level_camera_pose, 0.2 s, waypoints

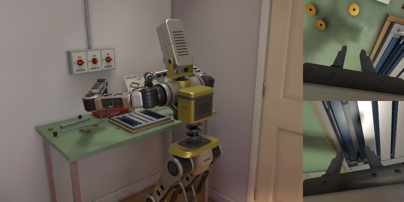R -29 564 1882, 0 100 0, -81 0 -59, 56. L -314 563 1690, 0 100 0, 78 0 62, 35. Base. Camera 652, -1 27 96, 100 3 0
R493641721500600500419500441056 L422641673500600500578500562035 B500500500

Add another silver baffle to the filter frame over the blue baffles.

R506641726500600500418500442056
